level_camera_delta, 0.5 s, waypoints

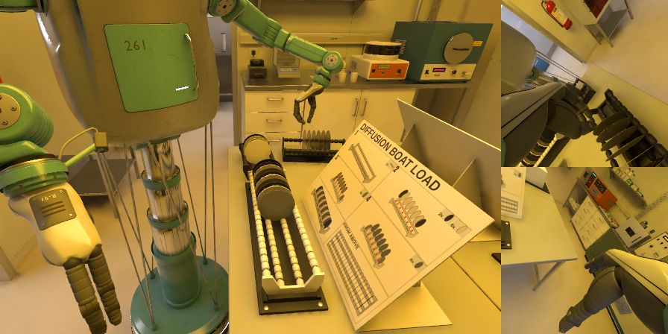R -198 305 226, 0 100 0, 64 0 -77, 96, tips 15 -12 123, 21 106 124, 4 106 125. L 218 356 994, 13 98 -17, 99 -13 0, 7, tips 15 -36 124, 21 -58 125, 4 -58 125. Base. Camera 517, 0 50 87, 100 -1 0

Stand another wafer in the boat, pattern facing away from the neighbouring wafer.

R500500500 L499551502501503499501t500500500i500500500m500500500 B500500500
